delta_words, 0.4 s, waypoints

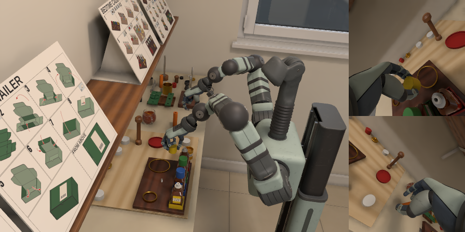R 116 796 1440, 0 100 -1, -96 0 26, 15, tips 13 20 104, 13 58 105, 5 37 62, -8 34 55. L 41 835 1180, -1 100 1, 100 1 0, 27, tips 13 -18 104, 20 -57 105, 6 -58 105, -9 -36 47. Base. Camera 977, 3 51 86, 100 -6 0

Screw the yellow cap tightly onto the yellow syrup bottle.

R right 0 open 1t500500500i500500500m500500500r500500500 L right 3 up 18 near 58 ccw 25 close 16t501486497i499508498m500506498r500501501 B500500500
